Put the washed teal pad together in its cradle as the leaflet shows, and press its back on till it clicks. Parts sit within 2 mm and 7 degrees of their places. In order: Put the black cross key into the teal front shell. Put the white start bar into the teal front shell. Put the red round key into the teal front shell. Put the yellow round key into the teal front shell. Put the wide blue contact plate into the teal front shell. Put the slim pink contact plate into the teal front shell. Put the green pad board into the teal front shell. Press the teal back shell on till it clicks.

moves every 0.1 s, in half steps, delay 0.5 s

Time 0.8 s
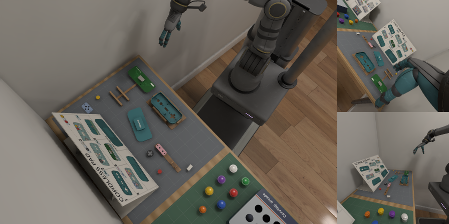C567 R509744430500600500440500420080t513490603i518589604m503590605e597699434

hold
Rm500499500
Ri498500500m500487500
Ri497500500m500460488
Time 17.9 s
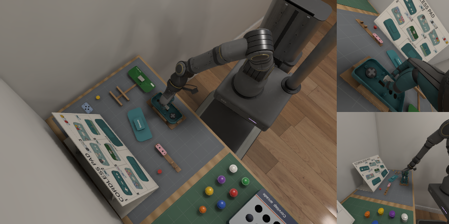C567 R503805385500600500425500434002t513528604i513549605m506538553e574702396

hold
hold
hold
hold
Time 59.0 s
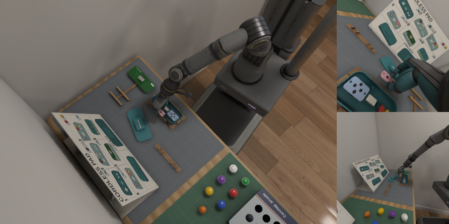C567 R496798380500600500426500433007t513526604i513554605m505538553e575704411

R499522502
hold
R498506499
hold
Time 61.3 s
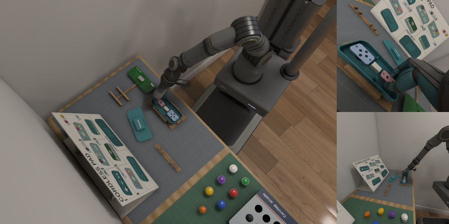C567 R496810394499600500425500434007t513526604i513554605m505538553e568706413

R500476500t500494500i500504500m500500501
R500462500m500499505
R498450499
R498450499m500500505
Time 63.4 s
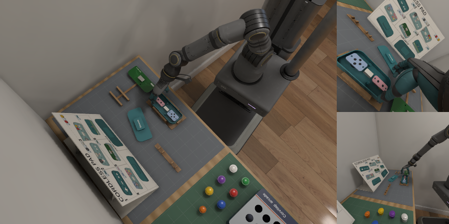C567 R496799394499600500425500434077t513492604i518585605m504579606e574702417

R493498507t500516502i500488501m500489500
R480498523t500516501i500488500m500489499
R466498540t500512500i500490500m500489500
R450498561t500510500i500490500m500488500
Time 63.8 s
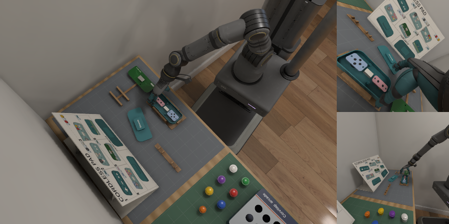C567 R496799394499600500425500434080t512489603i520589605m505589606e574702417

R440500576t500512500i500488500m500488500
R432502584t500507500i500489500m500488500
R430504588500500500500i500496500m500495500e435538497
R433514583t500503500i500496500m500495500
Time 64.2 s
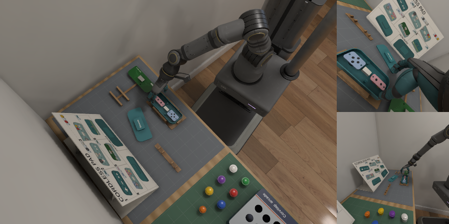C567 R494798396499600500425500434060t513505605i520576605m505578605e574702417

R441524574t500503499m500499499
R455536557500500500500t500501500m500497500
R471542536t500502500i500498500m500498500
R483544518t501506499i500496499m500496499
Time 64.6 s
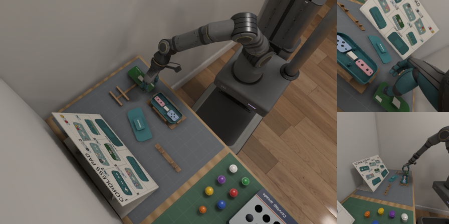C567 R483799411499600500425500434035t513515605i520563606m505564606e563707417

R493540507500500500500t500501500i500499500m500499500
R499528502t500499500m500501500
R500518500
Ri500501500
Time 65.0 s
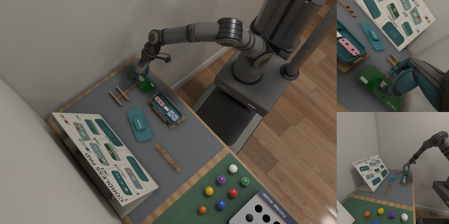C567 R474804421500600500425500433031t513517604i520561606m505561605e553714418

hold
hold
Rt500502500i500497500m500498500
Rt500505500i500495500m500495500
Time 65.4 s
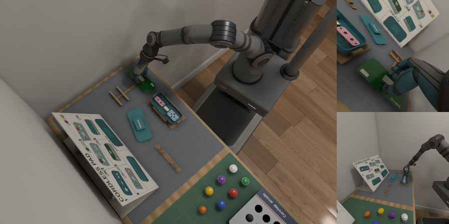C567 R473809422500600500425500433029t513519604i520560605m505560605e550717418

hold
Rt500504500i500495500m500495500
Rt500504500i500495500m500495500
Ri500495500m500495500
Rt500499500i500494500m500495500
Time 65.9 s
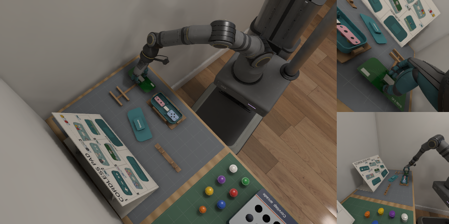C567 R473810422500600500425500433026t513520604i520558605m505559605e550717418

Ri500499500m500497500
Rt500507498i500498499m500498499
Rt501515496i499496498m500497498
Rt502519494i499493497m500495497
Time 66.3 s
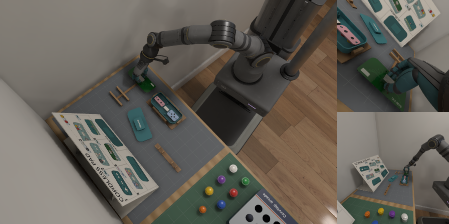C567 R473810422500600500425500433017t513524604i520553606m505554605e550717418

R501494498t502516495m500494497
R501486498i499492497m499493497
R502470497
R504456493
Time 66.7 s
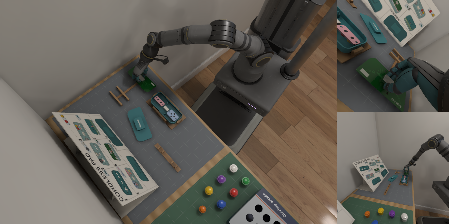C567 R473810422500600500425500433014t513524604i520551605m505552605e550717418

R517446478
R534448456
R556460427
R576478404
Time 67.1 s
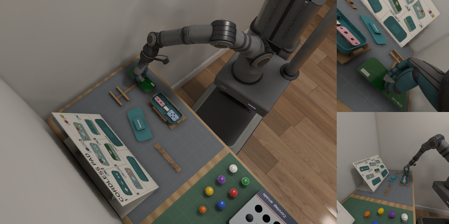C567 R474808422500600500425500434013t513526604i520551605m505552605e551716418

R590490387
R596496381
R593500386
R583504397
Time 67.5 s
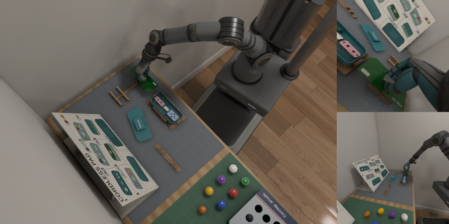C567 R477800418500600500425500434013t513526604i520551605m505552605e556712418

R564512422
R542520448
R522528474498498499500
R509530487
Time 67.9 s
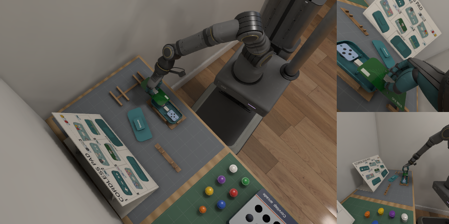C567 R494798396500600500425500434013t513526604i520551605m505552605e573702417

R502524497
R501516498
hold
hold
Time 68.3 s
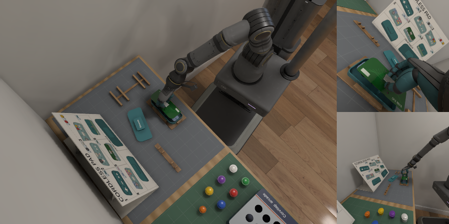C567 R503801386500600500425500433013t513526604i520551605m505552605e577701416

R497500501
hold
hold
hold
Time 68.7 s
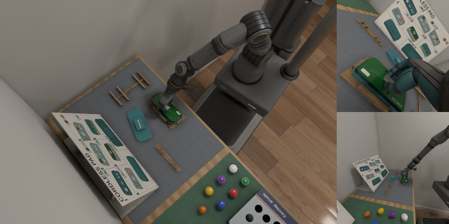C567 R503804385500600500426500433013t513526604i520551605m505552605e575702415

R500500500
R500502500500502500500
R500506500
R498508499
R498510499
R498510499
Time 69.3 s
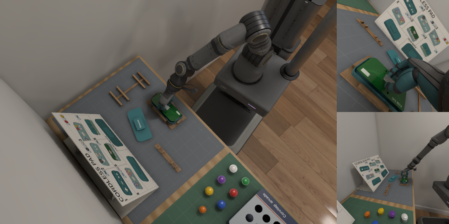C567 R503805385500600500426500433013t513526604i520551605m505552605e575702415

R500508500
R500506500
hold
hold
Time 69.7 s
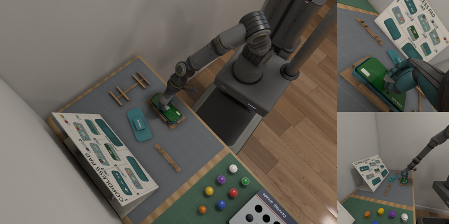C567 R503805385500600500425500434013t513526604i520551605m505552605e574702415

hold
Rt501508498i499496499m500496499
R500502500t500499500i500499500m500499500
Ri500501500m500501500
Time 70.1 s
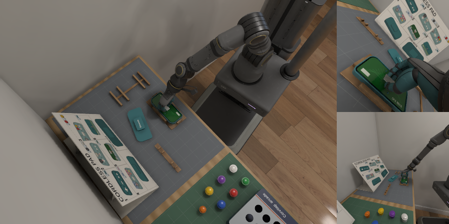C567 R503807385500600500425500434013t513526604i520551605m505552605e573703414

R500500500t500498500i500502500m500502500
R500496500t500498500i500503500m500503500
R498488499t500497500i500503500m500503500
R497472498t500492500i500510500m500509500
R494458498500502500500t500487500i500514500m500514500
R483456489500506500500i500513500m500513500
R467464481500510500500
R445478463500516500500e489516459
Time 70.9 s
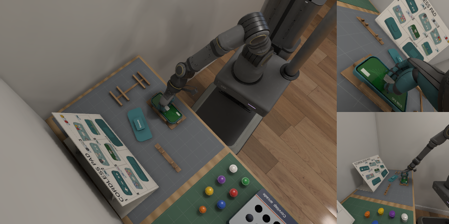C567 R503806385500600500425500434019t513522604i520554605m505555605e574703415

R426490453500522500500
R412498444500526500500
R407502441502530501500
R409512442502530501500
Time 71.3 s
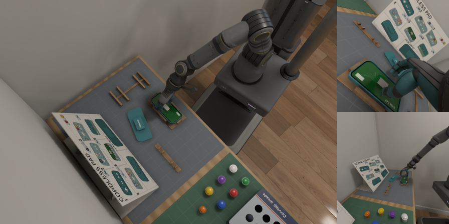C567 R501800384500600500423500436045t512511604i520568605m505568605e576701416

R417526445499528502500
R434540458499520502500
R454550472499514502500
R474552485
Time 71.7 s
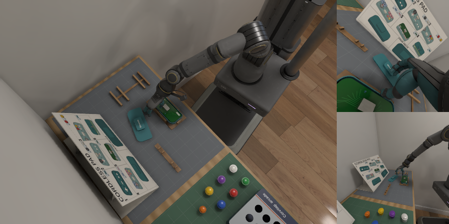C567 R487799375501600500415501447047t512509604i520569605m505569605e571708404

R487548494
R495536497
R498522499
R500510500
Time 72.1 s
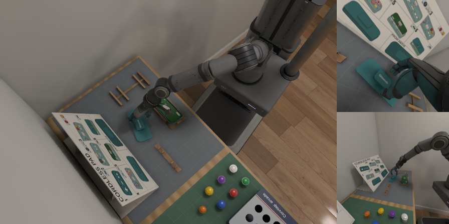C567 R475804368501600500409501459047t512509604i520569605m505569605e565719393

hold
hold
hold
Rt500506500i500495500m500495500
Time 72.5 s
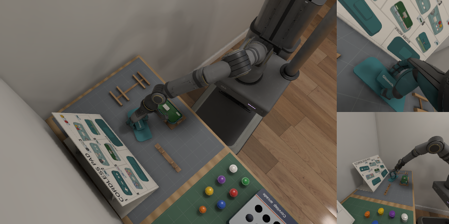C567 R474811367500600500408500460047t512509604i520569605m505569605e562723392

hold
Ri500495500m500495500
Rt500504500i500495500m500495500
Rt500504500i500495500m500495500
Ri500495500m501495500
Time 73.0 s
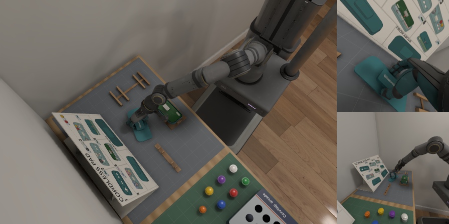C567 R474812367500600500408500460047t512510604i520569605m505569605e562723392

Rt500499500i500499500m501500500
Rt501507499i499497499m500497499
Rt501515497i499494499m499494498
Rt502520495i499492498m499492497
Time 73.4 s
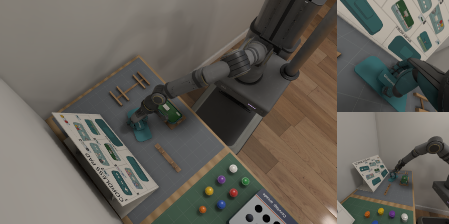C567 R474812367500600500408500460035t513515604i520563605m505563605e562723392

R500496500t501518496i499492498m500492497
R500490500t501519496i499490498m500490497
R500476500t501518496
R500458500
R500444500
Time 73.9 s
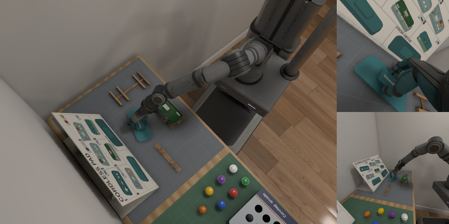C567 R474812367500600500408500460031t513517604i520561605m505561605e562723392

R502438501
R513446509500496500500
R532464521500490500500e528462523
R560480540500482500500
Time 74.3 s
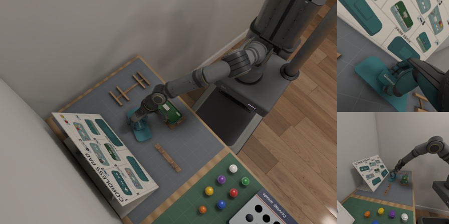C567 R474809367500600500408500460031t513517604i520561605m505561605e563721392

R591492558500472500500
R611496571501464498500
R619498574501460498500
R604504564501466498500
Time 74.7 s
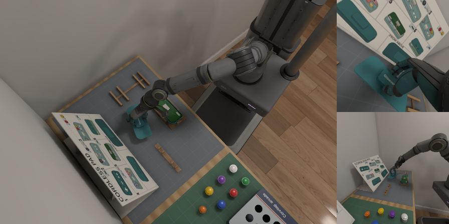C567 R474801367500600500408500460031t513517604i520561605m505561605e566718393

R577510547501474498500
R546518528501484498500
R522524514
R508524506
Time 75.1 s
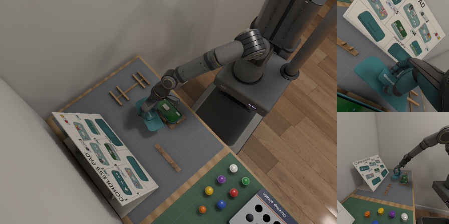C567 R490798377500600500417499445030t513517604i520560605m505561605e574704409

R502520501
R500512500
hold
hold
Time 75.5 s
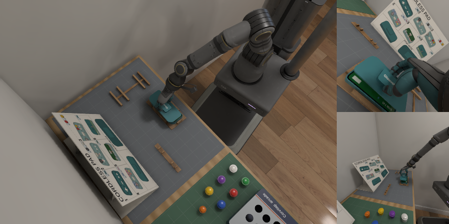C567 R503800385500600500425500433030t513517604i520560605m505561605e577701417

hold
hold
R499502502498500499500
R499506502498498496500
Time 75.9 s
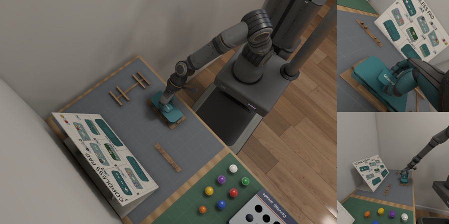C567 R503803385500600500426500433030t513517604i520560605m505561605e576702416

R497508501
R498510499
R498510499
R500510500
R500510500
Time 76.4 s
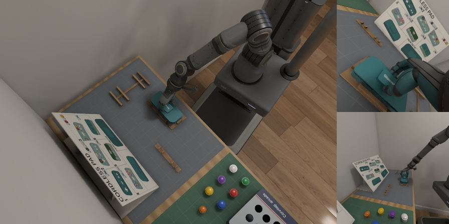C567 R503803385501600500426500433030t513517604i520560605m505561605e575702416

R500512500
R500516500500500500500
R500518500
R500514500
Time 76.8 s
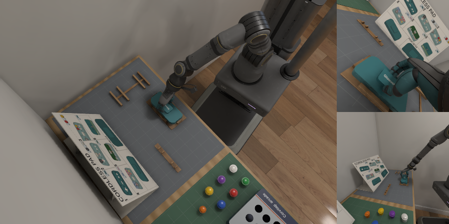C567 R503805385502600499426501432030t513517604i520560605m505560605e574703415

R500508500
R500502500
hold
hold
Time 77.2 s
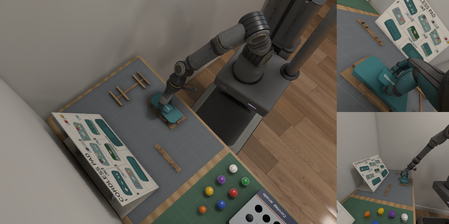C567 R503805385501600499426500433030t513517604i520560605m505560605e574703415

hold
R500500500m500492498
Rt501509498i500496499m500496499
Rt500499500i500501500m500499500
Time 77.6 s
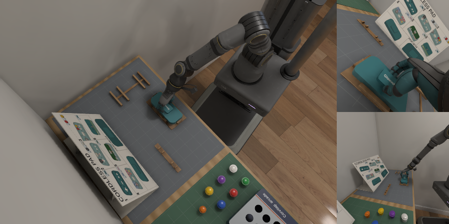C567 R503805385501600499426500432030t513517604i520560605m505560605e574703415

R498500499m500501500
R498498499t500498500i500501500m500502500
R498496499t500498500i500502500m500502500
R500490500t500497500i500504500m500503500
R500474500t500492500i500509500m500508500
R500458500t500494500m500508500
R501436503
R504420505
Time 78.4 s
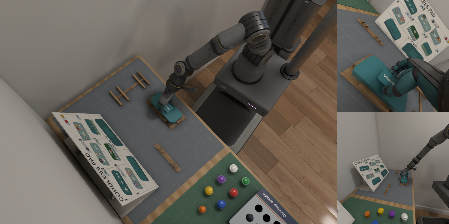C567 R503805385501600499426500433035t513514604i520562605m505562605e574702415

R511410512
R523410520
R529420529
R534436532
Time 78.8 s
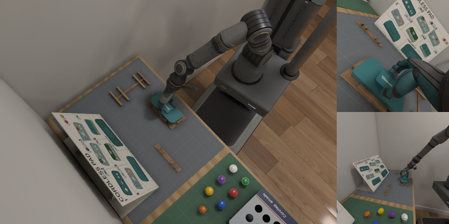C567 R503800385501600499426500432049t512508604i520570605m505570605e578701418

R527456528
R518474517
R509488508
hold
